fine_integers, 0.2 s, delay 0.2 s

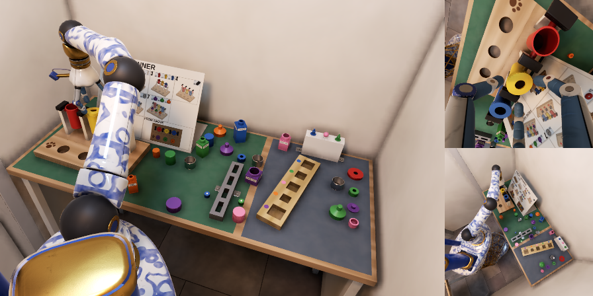R 631 -38 190, 1 0 -100, 75 -67 1, 59, tips 0 -38 147, 32 18 146, -33 19 147. Base. Camera -407 -76 838, 69 -31 -66, -37 -93 5
63144,-3756,18959,28609,12804,155,5898,0,-3755,14665,3242,1835,14643,-3265,1879,14660,0,0,0

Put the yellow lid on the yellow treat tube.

63187,-3709,19106,28627,12838,92,5884,0,-3798,14659,3269,1806,14638,-3263,1890,14660,2,4,1
